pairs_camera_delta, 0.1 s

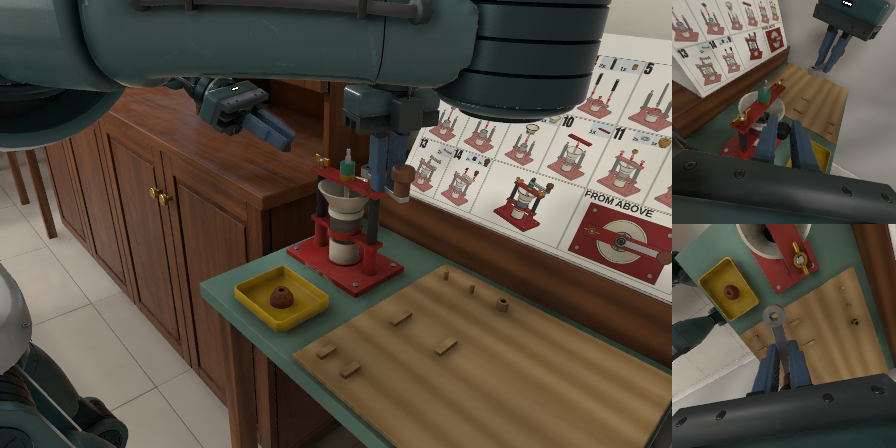R 65 -57 631, -3 89 46, 91 -17 39, 13. L -84 -134 762, 81 58 -13, -42 41 -81, 17. Base. Camera 466, 3 -88 -47

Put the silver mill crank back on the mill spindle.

R: position x=-13 y=-39 z=+32 rotation rx=-0.2 ry=+4.8 rz=+2.6 grip=-13 | L: position x=+26 y=-33 z=+6 rotation rx=+0.0 ry=+0.0 rz=-0.1 grip=-17 | base forward=+0 left=+0 turn_left=+0.0
